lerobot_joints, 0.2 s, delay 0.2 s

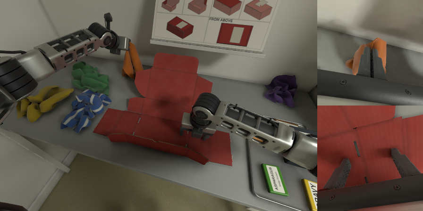R joints 49 27 -73 99 47 -89 72, 417 -83 856, 14 -1 -99, -10 -99 0, 80. L joints 73 33 -72 56 53 -37 26, 743 268 1035, 81 -7 -58, -9 -100 0, 2. Torso joints 486. Base. Head 9 49. Camera 115 12 1357, 65 10 -75, 15 -99 0
{"right_j1.pos": 49.0, "right_j2.pos": 26.7, "right_j3.pos": -73.2, "right_j4.pos": 99.5, "right_j5.pos": 46.5, "right_j6.pos": -89.5, "right_j7.pos": 72.4, "right_grip.pos": 73, "left_j1.pos": 72.9, "left_j2.pos": 32.9, "left_j3.pos": -72.3, "left_j4.pos": 55.6, "left_j5.pos": 52.8, "left_j6.pos": -37.3, "left_j7.pos": 25.8, "left_grip.pos": 2, "t1.pos": 485.9, "forward.pos": 0.0, "left.pos": 0.0, "turn_left.pos": 0.0, "pan.pos": 8.6, "tilt.pos": 48.7}

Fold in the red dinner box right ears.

{"right_j1.pos": 48.2, "right_j2.pos": 26.5, "right_j3.pos": -73.9, "right_j4.pos": 97.9, "right_j5.pos": 45.8, "right_j6.pos": -87.7, "right_j7.pos": 71.9, "right_grip.pos": 73, "left_j1.pos": 68.0, "left_j2.pos": 30.3, "left_j3.pos": -74.4, "left_j4.pos": 47.6, "left_j5.pos": 56.9, "left_j6.pos": -27.2, "left_j7.pos": 20.6, "left_grip.pos": 5, "t1.pos": 486.3, "forward.pos": 0.1, "left.pos": 0.0, "turn_left.pos": 0.0, "pan.pos": 8.6, "tilt.pos": 48.6}
